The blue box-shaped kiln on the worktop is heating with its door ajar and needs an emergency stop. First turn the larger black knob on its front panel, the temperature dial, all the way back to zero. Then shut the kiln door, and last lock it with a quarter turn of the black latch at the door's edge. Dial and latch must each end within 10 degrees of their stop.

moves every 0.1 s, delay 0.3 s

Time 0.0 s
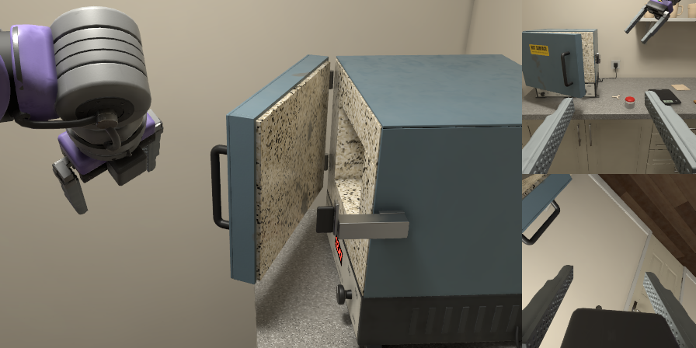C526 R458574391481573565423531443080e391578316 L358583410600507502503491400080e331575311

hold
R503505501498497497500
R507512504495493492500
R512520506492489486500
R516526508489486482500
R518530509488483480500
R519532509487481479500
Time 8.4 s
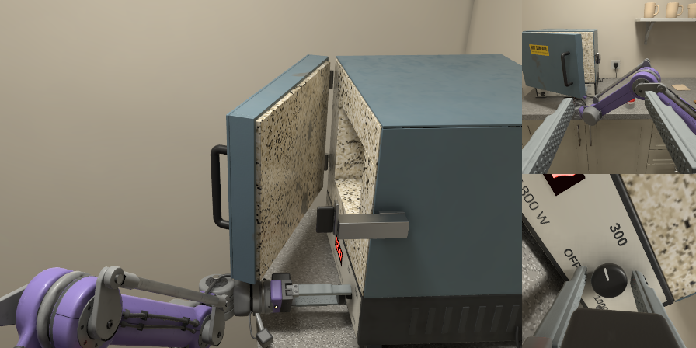C526 R543668457600500503502416445050e443612380 L358583410600507502503491400080e331575311

hold
hold
R500500500498500500500
R500500500490500500500
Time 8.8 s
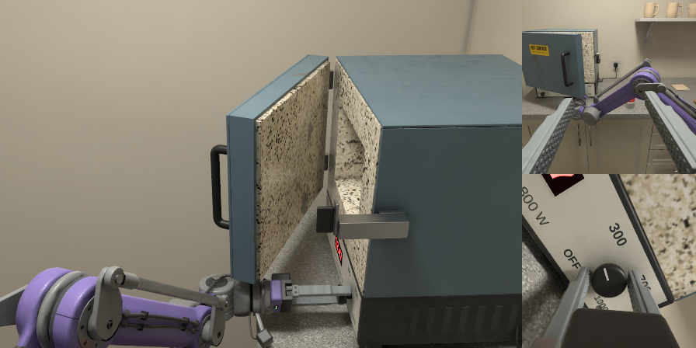C526 R543668457600500503502417445038e443612380 L358583410600507502503491400080e331575311

R500500500480500499496
R500500500472500499500
R500500500467500499500
R500500500466500499500
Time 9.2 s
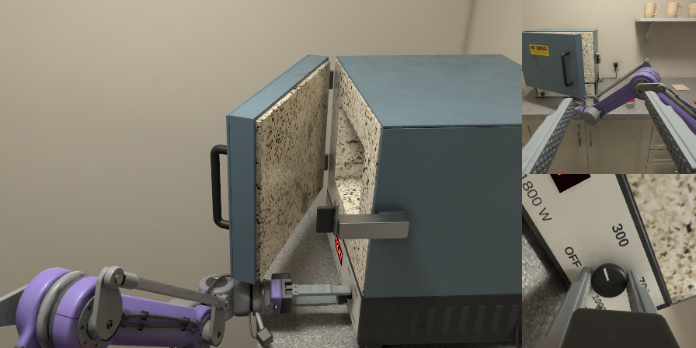C526 R543668457600500503501411454038e443612380 L358583410600507502503491400080e331575311

R500500500465500499500
R500500500465500499500
R500500500467500499500
R500501500473500499500
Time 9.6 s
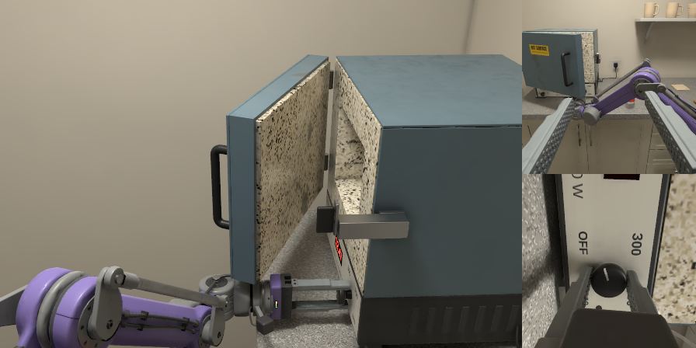C526 R543668457600500503499400507038e443612380 L358583410600507502503491400080e331575311

R500501500480500500512
R500501500489500500500
hold
hold
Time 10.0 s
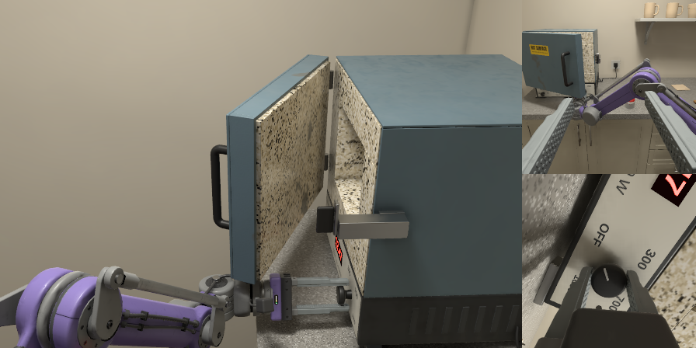C526 R543668457600500503498411546043e443612380 L358583410600507502503491400080e331575311

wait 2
R493498490504498498505
R487495479509496496500
R485489465511495493500
R486485456511494490500
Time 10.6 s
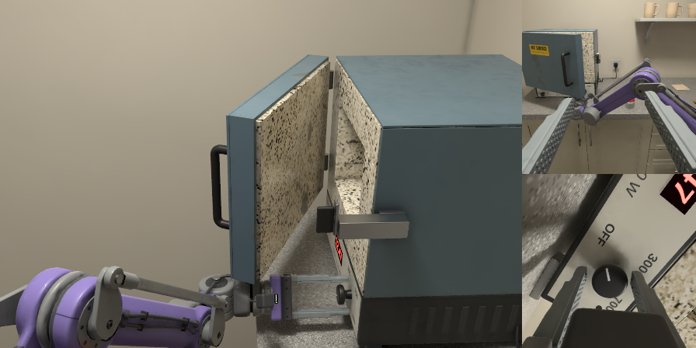C526 R543668457600500503498413549050e443612380 L358583410600507502503491400080e331575311

R484481453510493488500
R479477455511493489500
R473474460513494490500
R468472467515494492500
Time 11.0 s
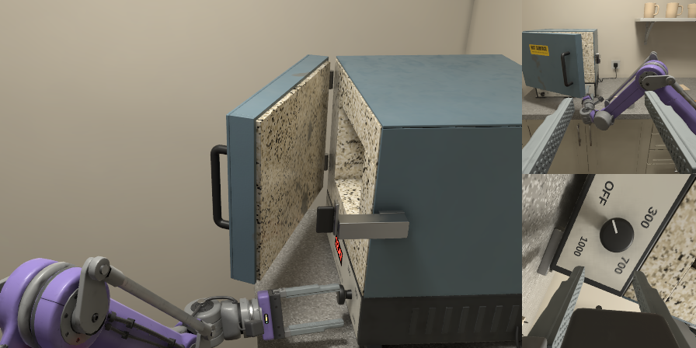C526 R537664443599489510486407535055e441604374 L357583410600507502503491400080e331575311

R466473478516495495500
R467475487518496498500
R468478495519497500500
R470481500519498501500
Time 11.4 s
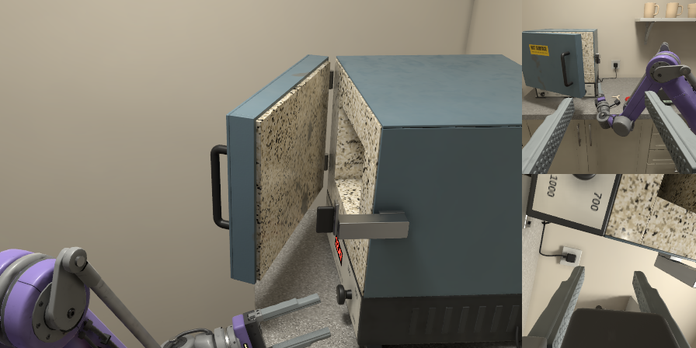C526 R525653426595472516470406515055e437596366 L358583410600507502503491400080e331575311

R472483504519499503500
R473485507519499504500
R473486508518499504500
R473487510518500505500
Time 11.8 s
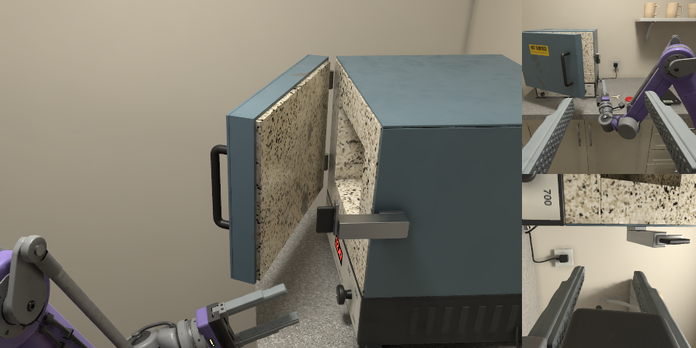C526 R511643423594467513469406488055e429590361 L358583410600507502503491400080e331575311

R473487512518500506500
R472487514518501506500
R472487515518501506500
R472487517518502506500
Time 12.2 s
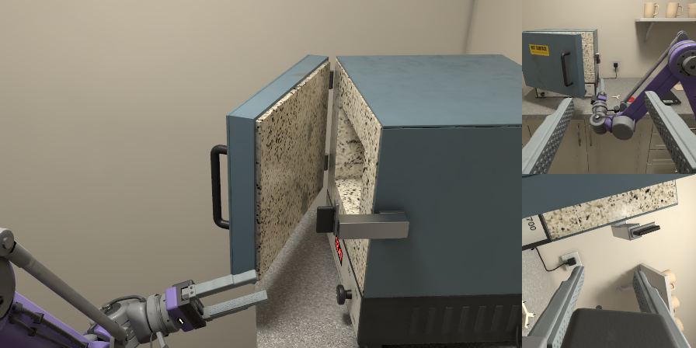C526 R498636427596472504476412458055e421585356 L358583410600507502503491400080e331575311

R472487519518502505500
R473486522518502505500
R475486524518503505500
R478486526518503504500
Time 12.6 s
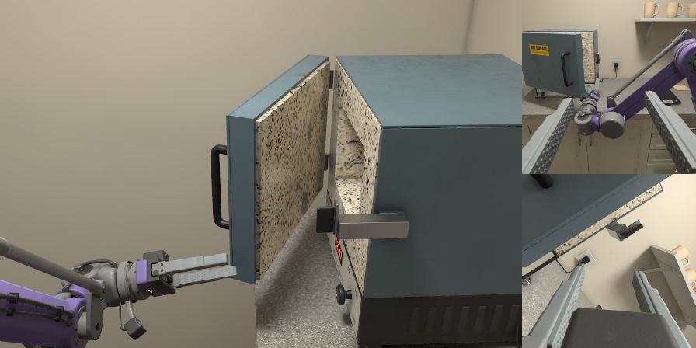C526 R486631434598481496483425436055e417585355 L358583410600507502503491400080e331575311

R481487528518503503500
R485487529518503503500
R491488530519503502500
R497489529519503501500
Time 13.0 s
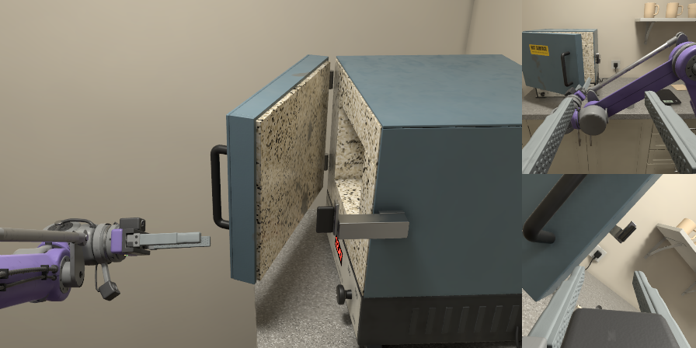C526 R477625443599489489484441421055e415587358 L358583410600507502503491400080e331575311

R504492527519503500500
R511493524518503499495
R519494519518502498500
R526495512517501497483
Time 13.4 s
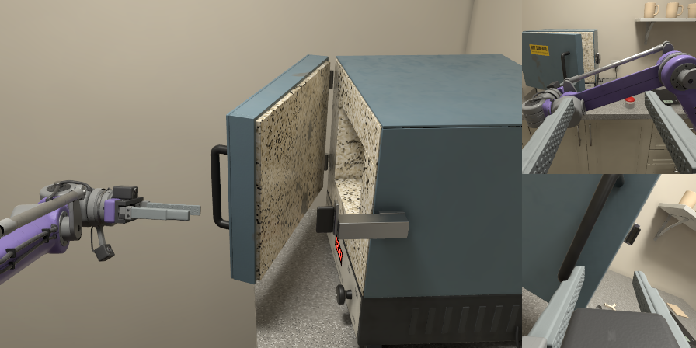C526 R472620456598497482482465408055e414593368 L358583410600507502503491400080e331575311

R527495505513500497500
R523496500509500498500
R513498499505500499500
hold
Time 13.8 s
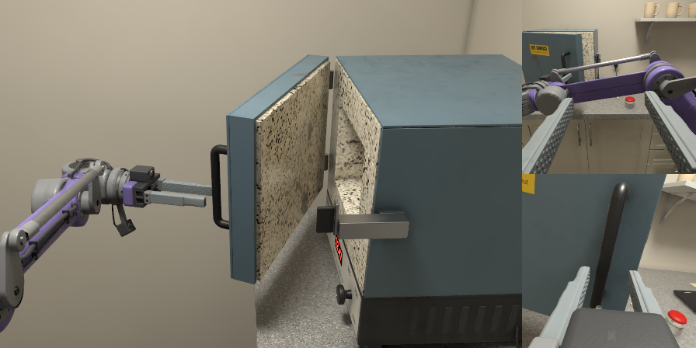C526 R480618464597500477477491403038e417600375 L358583410600507502503491400080e331575311

R500500500
R500500500500500500475
hold
R500500500
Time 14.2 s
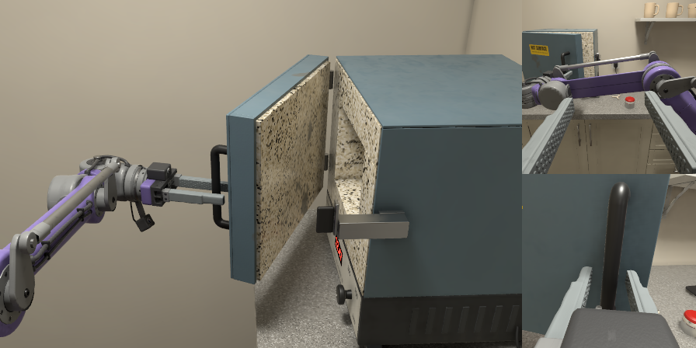C526 R486617464597500477477500403038e419600376 L358583410600507502503491400080e331575311

hold
hold
hold
hold
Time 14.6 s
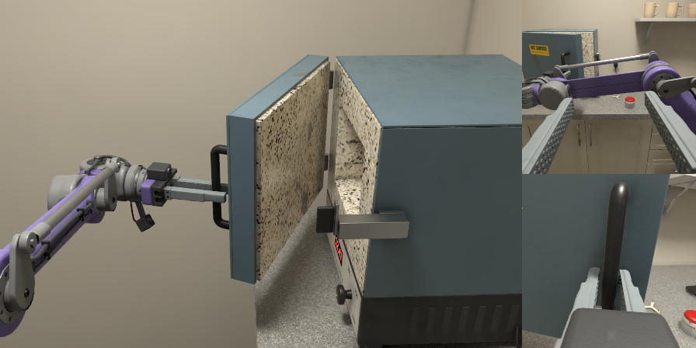C526 R486617464597500477477500403016e419600376 L358583410600507502503491400080e331575311

hold
R509500494500497500500
R520500487500495500500
R531500481500494500500
R537500479500494500500
R541500480500493500500
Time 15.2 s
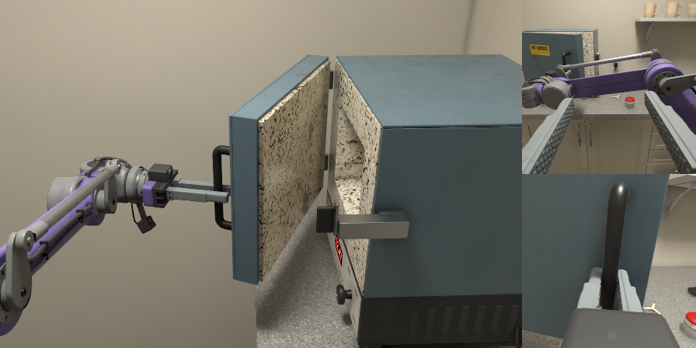C526 R490617461598500481481500402016e420596371 L357583410600507502503491400080e331575311

R542500482500492500500
R542500484500492500507
R540500487500493500500
R534500490500494501500
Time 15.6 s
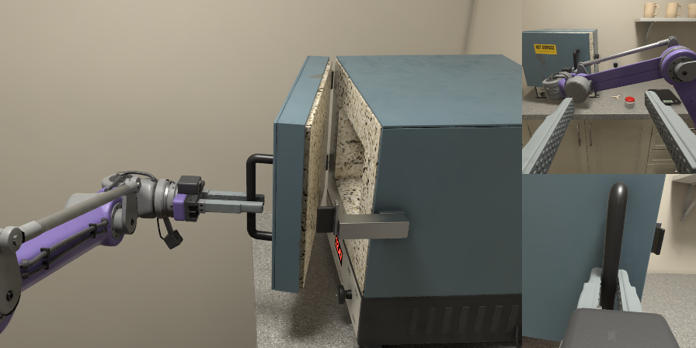C526 R507617453600500492492500400016e423588360 L357583410600507502503491400080e331575311

R526500493500495501500
R519500496500497500500
R514500498
R507500499
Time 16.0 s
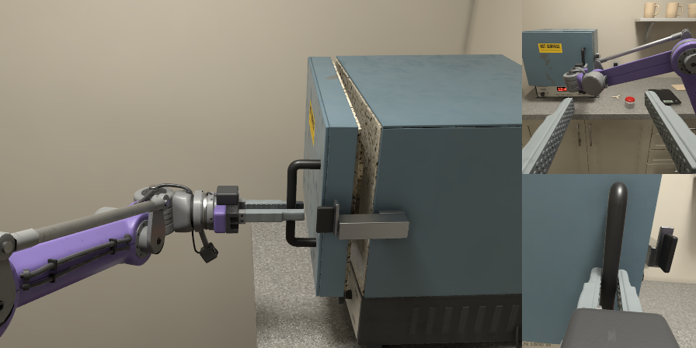C526 R522617448600500502502500400016e426585354 L358583410600507502503491400080e331575311

R503500500
hold
hold
R503500500500500500514
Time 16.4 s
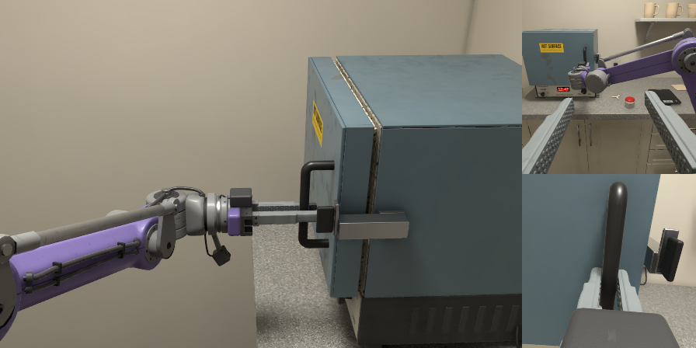C526 R525617447600500503503500400016e426585354 L357583410600507502503491400080e331575311

hold
hold
hold
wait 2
R494499500500500500510
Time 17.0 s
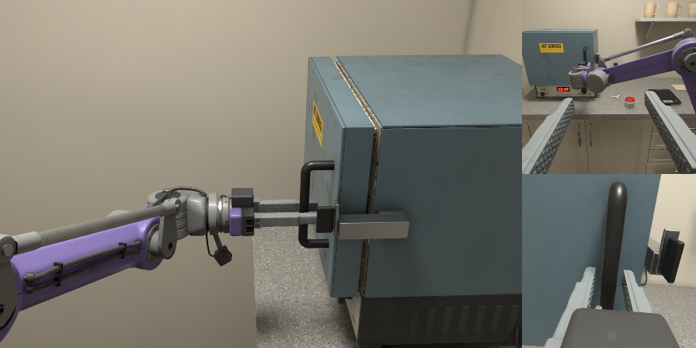C526 R525617447600500503503500400030e427585354 L358583410600507502503491400080e331575311

R484498499
R474497496
R469495491
R474493484
